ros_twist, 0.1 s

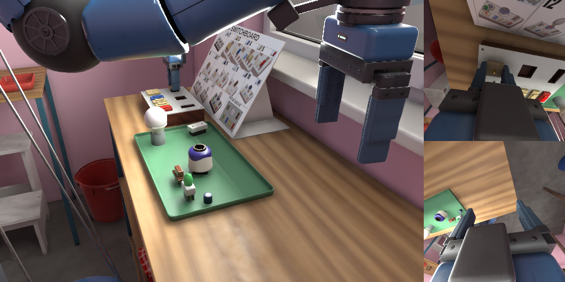R 570 -295 279, 0 0 -100, 0 -100 0, 94. L 411 570 65, -1 -1 -100, 21 -98 1, 35. Base. Camera 356 -625 457, 14 87 -46, 99 -17 -2

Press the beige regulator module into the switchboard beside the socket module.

right_twist: {linear: {x: 0.000, y: 0.000, z: 0.000}, angular: {x: 0.00, y: 0.00, z: 0.00}}
right_gripper: {position: 0.094}
left_twist: {linear: {x: 0.002, y: 0.001, z: -0.022}, angular: {x: 0.00, y: 0.00, z: 0.00}}
left_gripper: {position: 0.000}
cmd_vel: {linear: {x: 0.000, y: 0.000}, angular: {z: 0.00}}
